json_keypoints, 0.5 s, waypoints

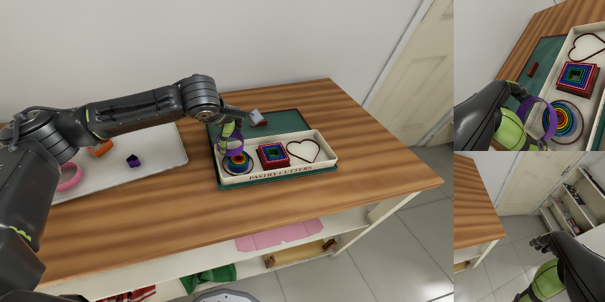R 329 -484 270, 1 0 -100, 87 -49 1, 96, tips 15 -12 123, 21 106 124, 4 106 125, -13 107 122, -28 104 102. L 507 75 100, -1 0 -100, -97 25 1, 71, tips 15 -3 124, 23 -89 125, 7 -89 125, -10 -42 56, -22 -42 51. Base. Head 10 48. Camera 99 11 516, 66 12 -75, 17 -98 0
{"right": {"points": [328.5, -484.3, 389.9, 278.8, -456.1, 269.5, 380.2, -512.4, 270.3], "thumb": [14.9, -12.0, 123.1], "index": [21.1, 105.7, 124.2], "middle": [4.0, 106.3, 125.3], "ring": [-12.5, 106.7, 121.6], "little": [-28.1, 104.4, 102.2]}, "left": {"points": [508.1, 75.4, 219.9, 463.1, 86.1, 100.2, 551.6, 63.7, 99.7], "thumb": [15.4, -2.6, 124.4], "index": [23.4, -89.1, 125.2], "middle": [6.5, -88.7, 125.3], "ring": [-10.4, -42.1, 56.1], "little": [-21.8, -41.6, 51.3]}, "base": [0.0, 0.0, 0.000], "head": [0.174, 0.842]}

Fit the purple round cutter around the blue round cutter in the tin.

{"right": {"points": [328.3, -483.4, 390.3, 278.7, -455.2, 269.8, 380.0, -511.6, 270.8]}, "left": {"points": [498.6, 49.3, 200.1, 461.0, 57.8, 80.2, 535.1, 38.0, 80.1], "thumb": [15.2, -15.7, 124.7], "index": [22.8, -82.6, 125.3], "middle": [6.5, -82.1, 124.2], "ring": [-10.6, -42.3, 55.7], "little": [-21.3, -41.2, 51.7]}}
